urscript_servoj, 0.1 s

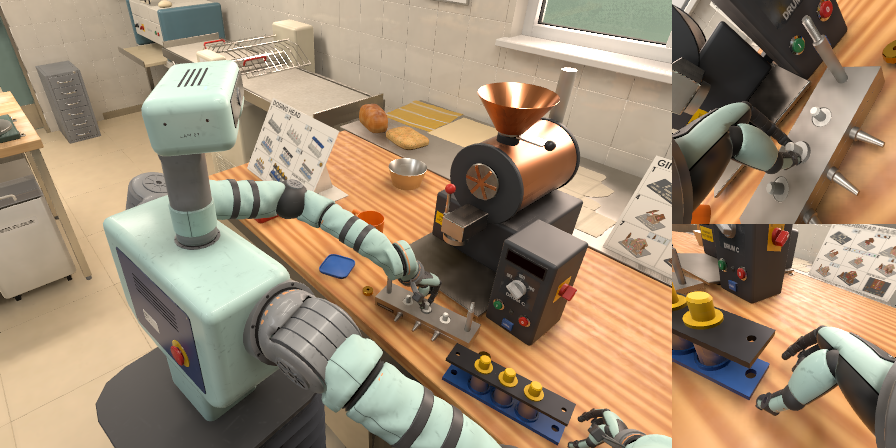R joints 17 65 -15 49 143 -77 -19, 426 -541 35, -6 54 -84, 99 11 0, 37, tips 13 5 105, 12 73 106, 6 37 62. L joints 79 5 -85 69 62 -77 102, 492 -138 55, 0 0 -100, -97 22 0, 1, tips 13 -28 105, 13 -48 106, 5 -37 56. Torso joints 345. Base. Camera -247 -559 870, 58 58 -57, 70 -71 -1
servoj([0.2899, 1.1379, -0.2577, 0.8604, 2.5002, -1.3359, -0.3326]) # right
rq_move(138) # right
set_thumb([0.013, 0.005, 0.105]) # right
set_index([0.012, 0.073, 0.106]) # right
set_middle([0.006, 0.037, 0.062]) # right
servoj([1.3858, 0.0921, -1.4864, 1.2001, 1.0832, -1.3362, 1.7847]) # left
rq_move(250) # left
set_thumb([0.013, -0.028, 0.105]) # left
set_index([0.013, -0.048, 0.106]) # left
set_middle([0.005, -0.037, 0.056]) # left
set_torso([0.345])
set_base([0.000, 0.000, 0.0000])

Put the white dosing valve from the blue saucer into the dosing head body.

rq_move(139) # right
set_thumb([0.013, 0.006, 0.105]) # right
set_index([0.013, 0.074, 0.106]) # right
servoj([1.3792, 0.0884, -1.4899, 1.1936, 1.0745, -1.3298, 1.7838]) # left
rq_move(255) # left
set_thumb([0.014, -0.036, 0.103]) # left
set_index([0.014, -0.041, 0.104]) # left
